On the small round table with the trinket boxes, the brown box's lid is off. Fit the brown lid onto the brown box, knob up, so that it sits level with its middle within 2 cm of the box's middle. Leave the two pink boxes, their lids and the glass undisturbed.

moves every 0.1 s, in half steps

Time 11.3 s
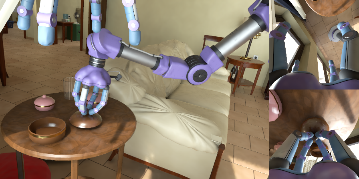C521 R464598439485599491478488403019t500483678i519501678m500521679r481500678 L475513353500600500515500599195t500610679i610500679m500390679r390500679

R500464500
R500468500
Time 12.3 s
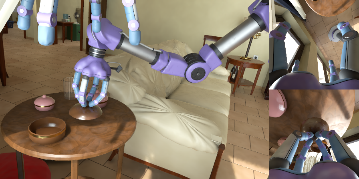C521 R464589438486599491478488403019t500483678i519501678m500521679r481500678 L475513353500600500515500599195t500610679i610500679m500390679r390500679

R479482480
R472482472
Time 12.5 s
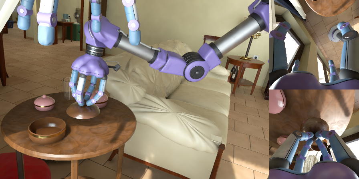C521 R461587436486599491478488403019t500483678i519501678m500521679r481500678 L475513353500600500515500599195t500610679i610500679m500390679r390500679

R461482460
R453484453
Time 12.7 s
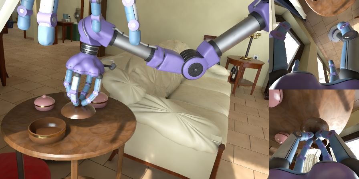C521 R457586431486599491478488403019t500483678i519501678m500521679r481500678 L475513353500600500515500599195t500610679i610500679m500390679r390500679

R443486443
R437490439
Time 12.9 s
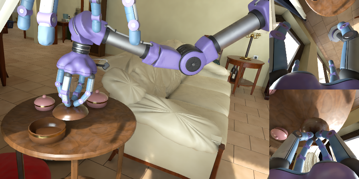C521 R450585425486599491478488403019t500483678i519501678m500521679r481500678 L475513353500600500515500599195t500610679i610500679m500390679r390500679

R440494440
R446498446
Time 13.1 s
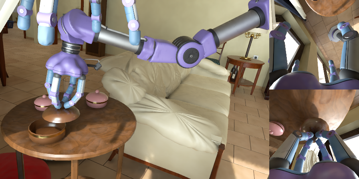C521 R444584419487599491478488403019t500483678i519501678m500521679r481500678 L475513353500600500515500599195t500610679i610500679m500390679r390500679

R456502456
R463502464
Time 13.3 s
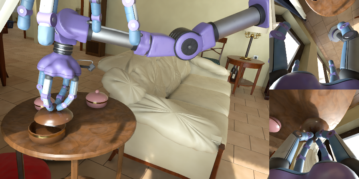C521 R440585415487599491478488403019t500483678i519501678m500521679r481500678 L475513353500600500515500599195t500610679i610500679m500390679r390500679

R473504475
R482502485i474500484m499469481r528501482
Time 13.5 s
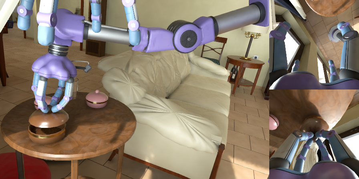C521 R437585412486599491478488403019t500483678i519501678m500521679r481500678 L475513353500600500515500599195t500610679i610500679m500390679r390500679

R491502492
hold
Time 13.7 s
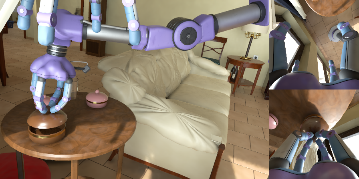C521 R437585411486599491478488403019t500483678i519501678m500521679r481500678 L475513353500600500515500599195t500610679i610500679m500390679r390500679

hold
hold
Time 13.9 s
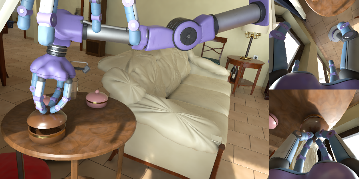C521 R437585411486599491478488403019t500483678i519501678m500521679r481500678 L475513353500600500515500599195t500610679i610500679m500390679r390500679

R498506501
R498512501
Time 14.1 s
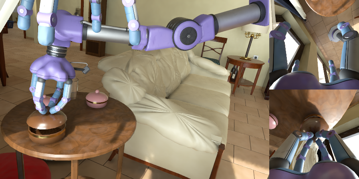C521 R436586411486599491478488403019t500483678i519501678m500521679r481500678 L475513353500600500515500599195t500610679i610500679m500390679r390500679

R501518502
R500520500
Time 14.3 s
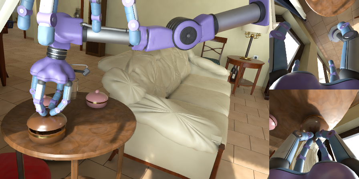C521 R437588412486599491478488403019t500483678i519501678m500521679r481500678 L475513353500600500515500599195t500610679i610500679m500390679r390500679

R500522500
R500518500
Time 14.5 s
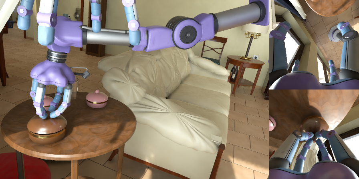C521 R436591411486599491478488403019t500483678i519501678m500521679r481500678 L475513353500600500515500599195t500610679i610500679m500390679r390500679

R500514500
R500510500
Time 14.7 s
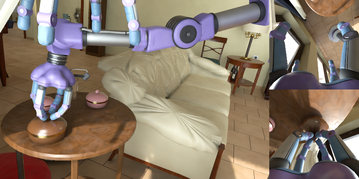C521 R436592412486599491478488403019t500483678i519501678m500521679r481500678 L475513353500600500515500599195t500610679i610500679m500390679r390500679

R500504500
hold
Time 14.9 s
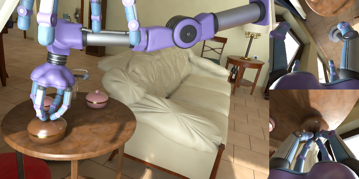C521 R436592412485599491478488403019t500484678i519501678m500521679r481500678 L475513353500600500515500599195t500610679i610500679m500390679r390500679

hold
R500500500t500510495i486500493m500483491r515501492
R500498500t500499500i499500500m500499500r501500500
R502492499t500498500i502500500m500502500r498500500
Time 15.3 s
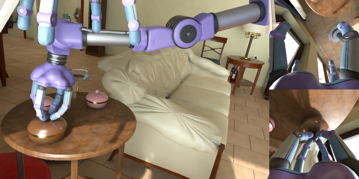C521 R436592412486599491478488403020t500482679i520501679m500522679r480500679 L475513353500600500515500599195t500610679i610500679m500390679r390500679

R503484501t500496499i504500499m500504499r496500499
R503472503t500489499i510500499m500510499r490500499
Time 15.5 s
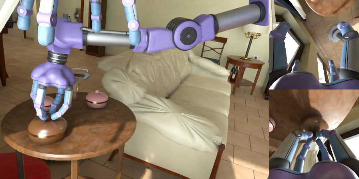C521 R437591412485599491478488403024t500481678i521501678m500524679r479500679 L475513353500600500515500599195t500610679i610500679m500390679r390500679

R504462505t500478500i522500500m500521500r478500500
R508454506t500477500i526500501m500525500r474500500
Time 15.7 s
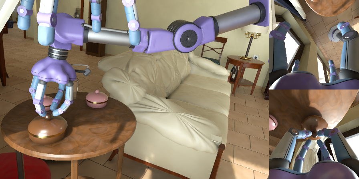C521 R437587412485598491478488403043t500470678i530501678m500532679r470500678 L475513353500600500515500599195t500610679i610500679m500390679r390500679

R508442506t500481500m500517500r480500500
R510436505
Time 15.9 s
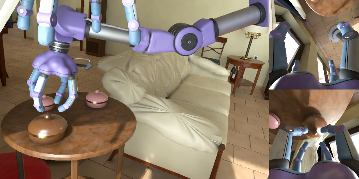C521 R438581413485598491478488403072t500455678i546501678m500547679r454500678 L475513353500600500515500599195t500610679i610500679m500390679r390500679

R510436505
R508444506
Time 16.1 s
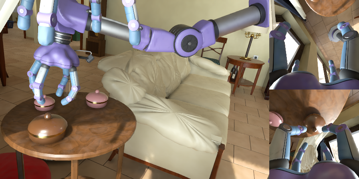C521 R439574413485598491478488403079t500451678i549501679m500549679r450500678 L475513353500600500515500599195t500610679i610500679m500390679r390500679

R506454506
R505466503
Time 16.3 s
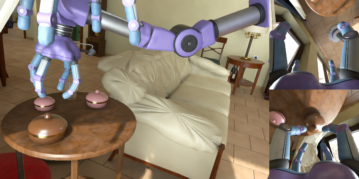C521 R440569414485598491478488403079t500451678i550501679m500549679r450500678 L475513353500600500515500599195t500610679i610500679m500390679r390500679

R504476501
R502488499
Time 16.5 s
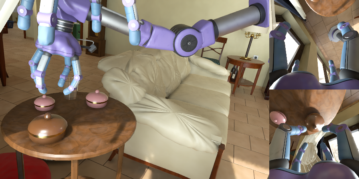C521 R441566414485598491478488403079t500451678i550501679m500549679r450500678 L475513353500600500515500599195t500610679i610500679m500390679r390500679

hold
hold
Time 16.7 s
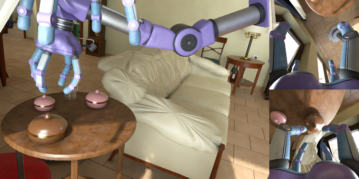C521 R441566414485599491478488403079t500451678i550501679m500549679r450500678 L475513353500600500515500599195t500610679i610500679m500390679r390500679

hold
R500498500
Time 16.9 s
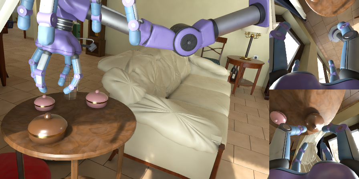C521 R441566414485599491478488403079t500451678i550501679m500549679r450500678 L475513353500600500515500599195t500610679i610500679m500390679r390500679

hold
hold
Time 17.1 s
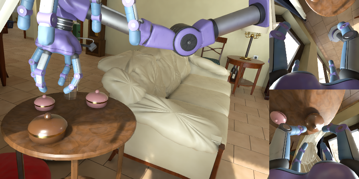C521 R441566414485599491478488403079t500451678i550501679m500549679r450500678 L475513353500600500515500599195t500610679i610500679m500390679r390500679

hold
hold
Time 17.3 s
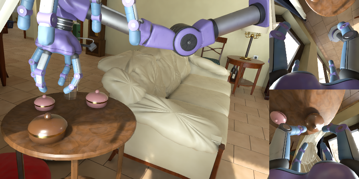C521 R441566414485599491478488403079t500451678i550501679m500549679r450500678 L475513353500600500515500599195t500610679i610500679m500390679r390500679

hold
hold
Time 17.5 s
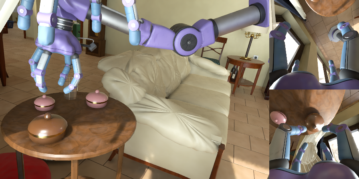C521 R441566414485599491478488403079t500451678i550501679m500549679r450500678 L475513353500600500515500599195t500610679i610500679m500390679r390500679

hold
hold
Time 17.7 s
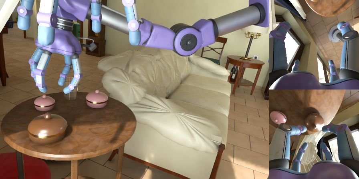C521 R441566414485599491478488403079t500451678i550501679m500549679r450500678 L475513353500600500515500599195t500610679i610500679m500390679r390500679

done
